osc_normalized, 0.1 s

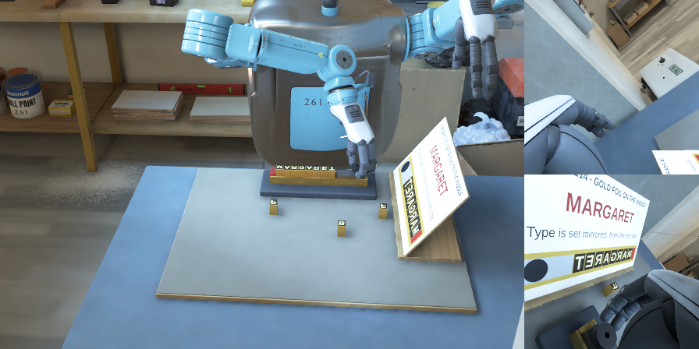R 447 11 70, 0 0 -100, 98 21 0, 33, tips 15 22 124, 24 71 125, 6 71 125. L 627 149 348, 0 0 -100, -100 0 0, 96, tips 15 12 123, 21 -106 124, 4 -106 125. Camera 1634 -278 816, -84 6 -53, 9 100 -3

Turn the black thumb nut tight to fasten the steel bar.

[0.002, -0.002, -0.001, -0.003, -0.005, 0.289, 0.29, 0.000, 0.000, 0.000, 0.000, 0.000, 0.000, 0.000, 0.000, 0.000, 0.000, 0.000, 0.000, 0.000, 0.000, 0.000, -1.00, 0.000, 0.000, 0.000, 0.000, 0.000, 0.000, 0.000, 0.000, 0.000]
